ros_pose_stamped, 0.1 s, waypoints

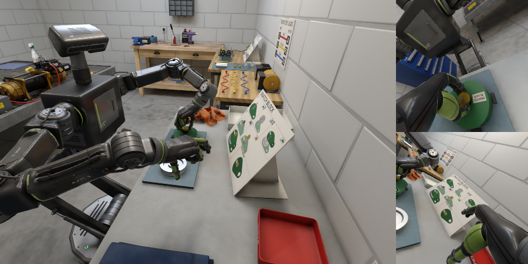R 521 -278 184, 32 32 -89, 62 65 45, 96, tips 15 -12 123, 24 105 124, 6 106 125, -10 40 66, -22 39 60. L 417 129 72, 0 1 -100, 95 30 0, 26, tips 15 -27 124, 23 -67 125, 6 -68 125, -10 -40 59, -21 -40 53. Base. Camera 607 -770 575, -12 86 -50, 99 15 2
right_pose: {position: {x: 0.5207, y: -0.2784, z: 0.1835}, orientation: {x: 0.363, y: 0.902, z: 0.214, w: 0.092}}
right_gripper: {position: 0.0960}
right_thumb: {thumb_x: 0.0151, thumb_y: -0.0123, thumb_z: 0.1230}
right_index: {index_x: 0.0240, index_y: 0.1054, index_z: 0.1244}
right_middle: {middle_x: 0.0061, middle_y: 0.1063, middle_z: 0.1253}
right_ring: {ring_x: -0.0097, ring_y: 0.0397, ring_z: 0.0664}
right_little: {little_x: -0.0216, little_y: 0.0394, little_z: 0.0599}
left_pose: {position: {x: 0.4170, y: 0.1285, z: 0.0718}, orientation: {x: -0.593, y: -0.805, z: -0.003, w: 0.004}}
left_gripper: {position: 0.0256}
left_thumb: {thumb_x: 0.0152, thumb_y: -0.0273, thumb_z: 0.1239}
left_index: {index_x: 0.0235, index_y: -0.0673, index_z: 0.1254}
left_middle: {middle_x: 0.0055, middle_y: -0.0683, middle_z: 0.1249}
left_ring: {ring_x: -0.0096, ring_y: -0.0397, ring_z: 0.0589}
left_little: {little_x: -0.0212, little_y: -0.0396, little_z: 0.0533}
base: {forward: 0.0000, left: 0.0000, turn_left: 0.000}

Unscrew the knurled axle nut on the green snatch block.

right_pose: {position: {x: 0.5211, y: -0.2783, z: 0.1827}, orientation: {x: 0.363, y: 0.902, z: 0.213, w: 0.091}}
right_thumb: {thumb_x: 0.0149, thumb_y: -0.0120, thumb_z: 0.1231}
right_index: {index_x: 0.0241, index_y: 0.1054, index_z: 0.1243}
right_middle: {middle_x: 0.0060, middle_y: 0.1063, middle_z: 0.1253}
right_little: {little_x: -0.0215, little_y: 0.0394, little_z: 0.0597}
left_pose: {position: {x: 0.4165, y: 0.1276, z: 0.0716}, orientation: {x: -0.353, y: -0.936, z: -0.002, w: 0.000}}
left_gripper: {position: 0.0116}
left_thumb: {thumb_x: 0.0175, thumb_y: -0.0522, thumb_z: 0.1156}
left_index: {index_x: 0.0217, index_y: -0.0549, index_z: 0.1220}
left_middle: {middle_x: 0.0054, middle_y: -0.0561, middle_z: 0.1207}
left_ring: {ring_x: -0.0096, ring_y: -0.0403, ring_z: 0.0573}
left_little: {little_x: -0.0212, little_y: -0.0408, little_z: 0.0511}
base: {forward: -0.0008, left: 0.0001, turn_left: 0.000}
